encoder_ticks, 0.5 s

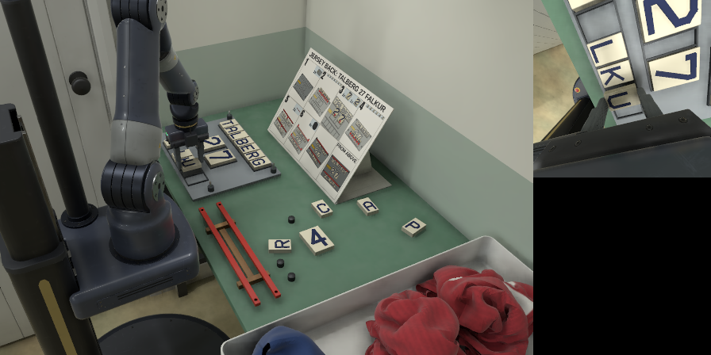R joints -51 31 112 1 37 -38, 272 268 52, -1 0 -100, 100 -2 -1, 55. Torso joints 480. Base. Camera -82 -910 925, 36 70 -61, 89 -46 0
1464,2402,3320,2056,2469,1615,55,480,0,0,2048

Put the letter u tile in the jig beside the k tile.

1464,2430,3321,2056,2440,1615,45,480,0,0,2048
